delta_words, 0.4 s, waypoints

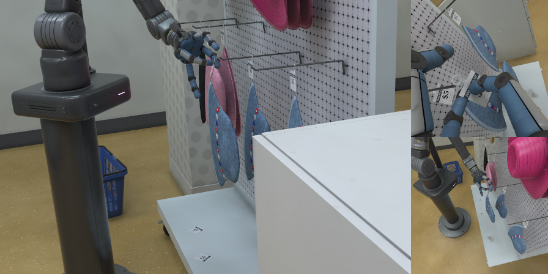R -14 390 1795, 57 38 -73, -32 92 24, 150, tips 0 -57 147, -10 1 130, 0 114 129, -19 0 150. Camera 1298, -2 32 95, 100 7 0

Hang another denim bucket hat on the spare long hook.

R left 14 up 14 near 57 tipnear 1 cw 3 tipleft 1t500500500i497499498m500501499r511500495
